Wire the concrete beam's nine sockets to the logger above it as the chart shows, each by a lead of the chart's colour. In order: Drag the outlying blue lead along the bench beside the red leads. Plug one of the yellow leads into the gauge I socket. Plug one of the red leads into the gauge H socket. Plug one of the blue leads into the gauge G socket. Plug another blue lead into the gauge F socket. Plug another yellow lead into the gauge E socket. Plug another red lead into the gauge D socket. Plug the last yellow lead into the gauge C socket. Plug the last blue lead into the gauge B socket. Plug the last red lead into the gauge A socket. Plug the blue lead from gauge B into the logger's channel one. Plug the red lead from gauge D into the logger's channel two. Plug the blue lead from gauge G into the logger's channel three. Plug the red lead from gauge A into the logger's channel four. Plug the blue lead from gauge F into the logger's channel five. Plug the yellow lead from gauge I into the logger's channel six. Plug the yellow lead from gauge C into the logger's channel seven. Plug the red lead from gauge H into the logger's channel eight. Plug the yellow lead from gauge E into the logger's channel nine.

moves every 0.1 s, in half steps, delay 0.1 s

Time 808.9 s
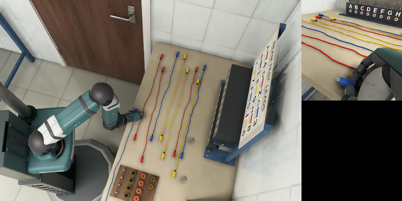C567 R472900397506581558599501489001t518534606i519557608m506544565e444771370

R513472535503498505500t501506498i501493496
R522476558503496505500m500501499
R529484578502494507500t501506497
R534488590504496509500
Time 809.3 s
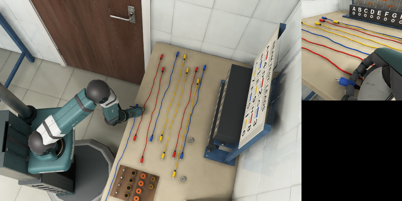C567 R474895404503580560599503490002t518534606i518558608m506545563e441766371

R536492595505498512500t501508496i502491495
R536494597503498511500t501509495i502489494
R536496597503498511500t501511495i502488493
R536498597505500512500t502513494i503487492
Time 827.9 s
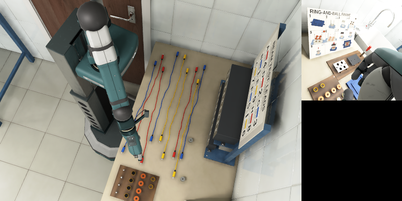C567 R482805320512599506514505401012t517528606i517567608m507543575e449684398

R499498502
hold
R500500500
hold
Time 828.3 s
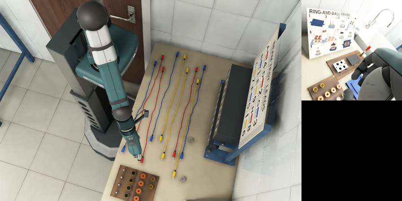C567 R482804320513599506514505401012t517528606i517567608m507543575e449683398

hold
hold
R515504512499492502500
R530508527496482505500
R547514540494470507500
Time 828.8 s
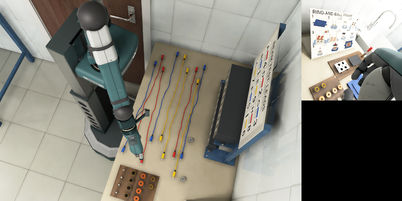C567 R484805322511599507518504402012t517528606i517567608m507543575e450684398

R561516550491462510500
R571520559491454512500
R574520564488450513500
R574520564486446515500
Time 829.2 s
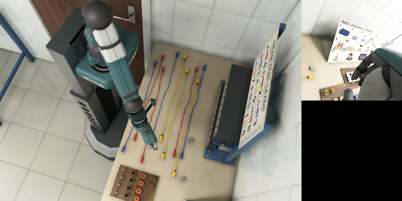C567 R496809332502600501546501411012t517528606i517567608m507543575e453684399

R573518561486446515500
R569518560484446514500
R567518560482448512500
R566518561482448512500
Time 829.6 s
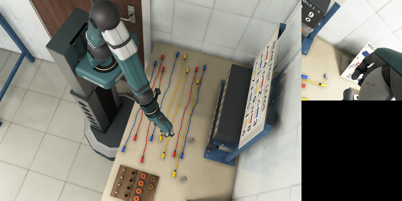C567 R509813344492599488577499436012t517528606i517567608m507543575e459685400

R566518561482448512500
R564520561480448511500
R565520559478448511500
R564520561478448511500
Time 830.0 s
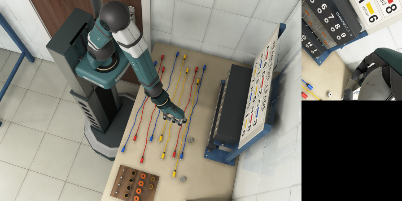C567 R522817355491595471595500470012t517528606i517567608m507543575e466686401

R566520563479448509500
R567520566477448508500
R569520566476448506500
R570522569476448506500
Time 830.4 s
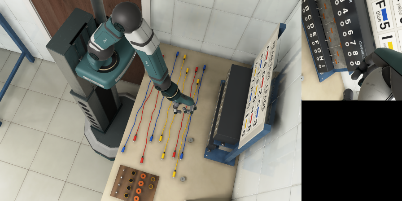C567 R535821367499588453600505508012t517528606i517567608m507543575e476690402

R570524571478450504500
R567522568481458503500
R558518559485466502500
R546514546489474501500
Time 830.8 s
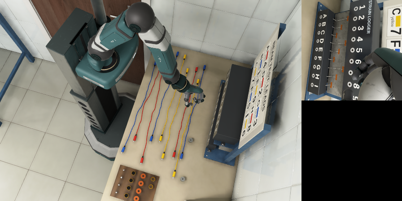C567 R550825379514580442591512539012t517528606i517567608m507543575e486694406

R532510534494484500500
R518506519498492499500
hold
R501500504
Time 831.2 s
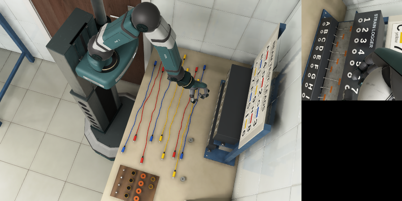C567 R556827384520578440587515547012t517528606i517567608m507543575e491697408

hold
hold
hold
R481500503
R460504502500502500500
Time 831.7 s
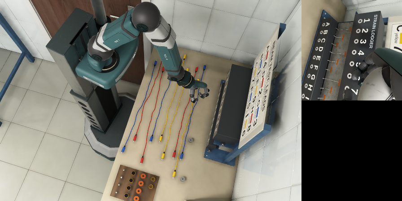C567 R556827385520578440587514547012t517528606i517567608m507543575e491697408

R450522478501510498500
R449540451502518499500
R457552428502524499500
R465556416503528497500
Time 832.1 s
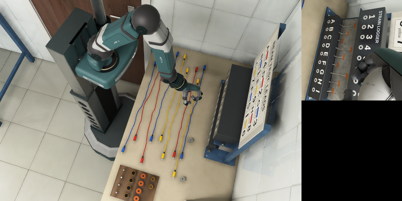C567 R546831381516578440590513541012t517528606i517567608m507543575e492699405

R470558411503528497500
R473558410503528497500
R476558406505530495500
R478558407505530495500
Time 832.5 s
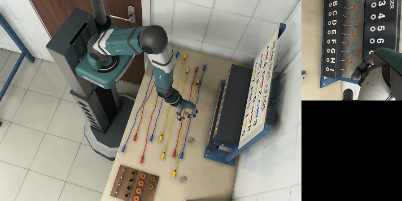C567 R539844363506580440597510523012t517528606i517567608m507543575e498709391

R478558407504528495500
R480558407504526495500
R480558407504526495500
R480558407504526495500
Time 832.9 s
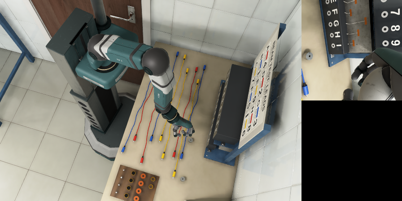C567 R535856344496582443600506502012t517528606i517567608m507543575e499722377

R477558409502524494500
R479560409502524494500
R478562411502522494500
R480562414501520496500
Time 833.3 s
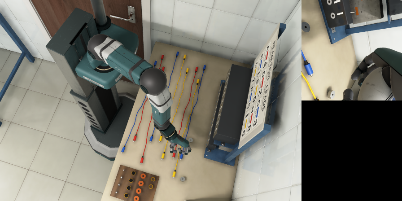C567 R530869325489584446599502484012t517528606i517567608m507543575e497736365

R482560422501516496500
R484554436501514498500
R487544455501508498500
R493532473500504500500
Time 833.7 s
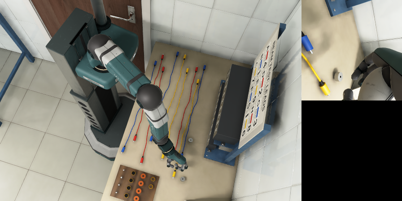C567 R526882309485585449596500471012t517528606i517567608m507543575e493750356

R497518489500502500500
R499506496
hold
hold
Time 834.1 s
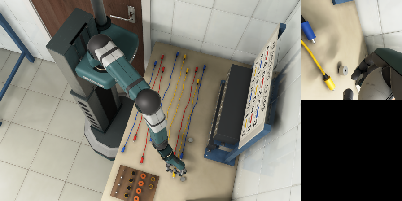C567 R525887305484585450595500469012t517528606i517567608m507543575e492755355

R501512502
R503524505
R503536505
R503540505
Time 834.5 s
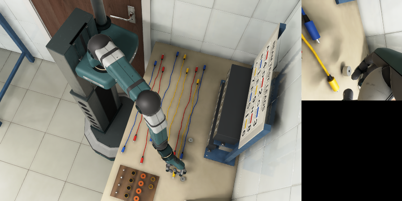C567 R525890306484585450595500469012t517528606i517567608m507543575e492757355

R501538502
R502532501498500499500t500504501i501495500
R501524502
R499518502t500504500i500495500
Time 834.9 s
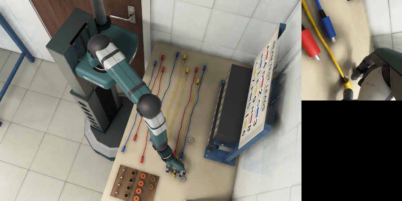C567 R525898306484585449595500470009t517529606i518564608m507543575e493765355

R500508500500500500500i500495500
Rt500502500i500495500
R499502502t500502500i501495500
Rt500499500i500499500
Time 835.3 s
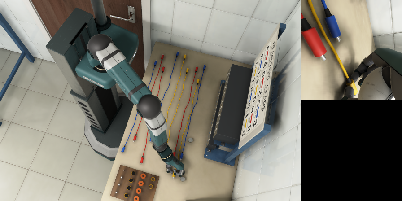C567 R526900306484585449595499470004t517532607i518559608m507543575e493767355

Rt501504497i501494497m500500498
Rt501511493i502489493m500500497
Rt502516491i503486491m500500497
Ri503486491m500500497
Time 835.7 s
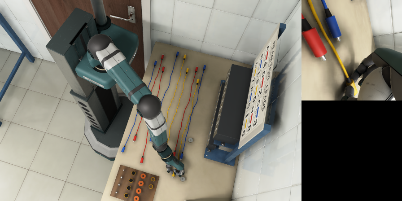C567 R526900306484585449595499470002t518533606i518558608m507544572e493767355

Rt502516491i504484490m500500497
Rm500500497
Rt501516492m500500497
R500496500
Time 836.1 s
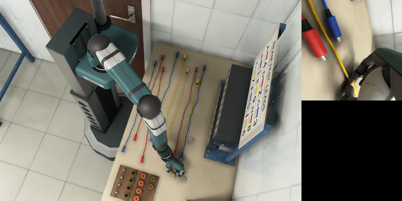C567 R526900306484585449595499470002t518534606i518558607m507544569e493767355

R500482500m500500497
R503466505499496502500t501513493i503486492m500500497
R507452519498490508500t500509495i502490495m500500497
R513454535498482514500t500507497i501492496m500500497
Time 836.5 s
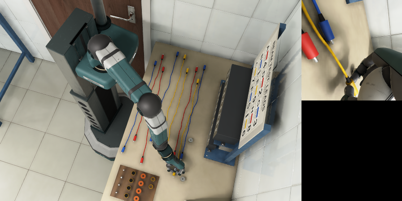C567 R526895307484584449596501471002t518534606i518557608m507544565e493764355

R520464549499472520500t500508496i502491495m500501498
R522476556497466526500
R524484558497462528500t501507496i502492495m500501499
R522488556495460528500
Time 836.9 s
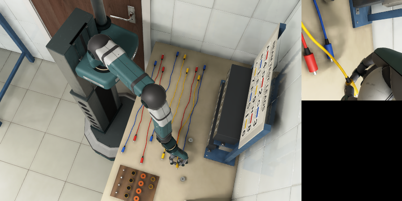C567 R530888317483580443598516493002t518534606i519557608m507545563e497753359

R522490556495458528500t500508496i501491495
R520494555497458528500t500507497i501492496
R521496553497460526500
R519496551495458526500
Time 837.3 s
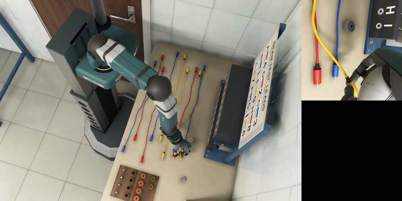C567 R534886329486575435591536521002t518534606i519557608m507545562e502748366

R520496549495458526500
R522498549496458524500
R524500550496456524500
R526500550496456522500
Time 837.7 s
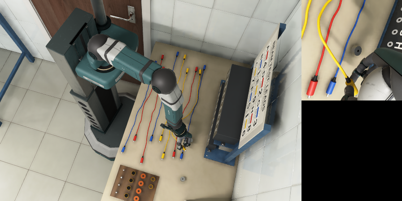C567 R539885339494570429572552546002t518534606i519557608m507545562e507745372

R528500549496456522500t500508496i501491495
R533502548497456520500t501510495i502490494
R539504546497456520500t501511494i502488493
R547510540497460518500t501513493i502486491
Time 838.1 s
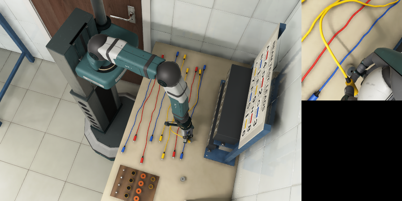C567 R546885349508568427544563564002t518534606i519557608m507545562e512745379

R557516528498466514500t501514492i502485490
R560520514499474510500t502516491i503484489
R558522501
R549522495499494502500
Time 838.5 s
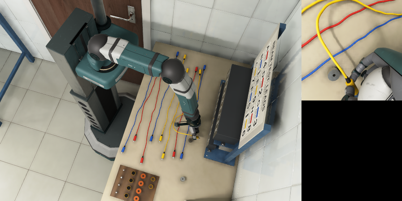C567 R558889354518569429522567571002t517534606i519557608m507545562e516749385

R537516493500498500500
R524510494
R511504497i503485490
Rt501511494i503488493
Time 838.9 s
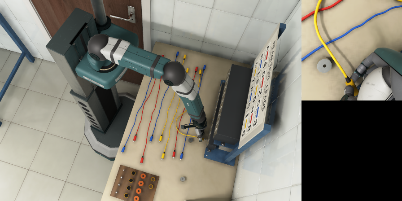C567 R565892352518569430521567571002t518534606i518557608m507545562e517756385

Rt500507496i501492495
Rt500507497i500492495
hold
hold
